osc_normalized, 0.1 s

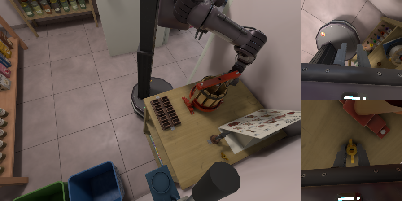R 500 -164 774, -3 -9 -100, -96 27 0, 22. L 280 213 895, 0 0 -100, 86 -50 0, 22. Base. Camera -8 -835 1618, -1 48 -87, 99 14 6

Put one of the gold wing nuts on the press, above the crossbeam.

[-0.003, 0.001, 0.032, -0.002, 0.003, -0.014, 1.00, 0.000, 0.000, 0.000, 0.000, 0.000, 0.000, 0.60, 0.000, 0.000, 0.000]
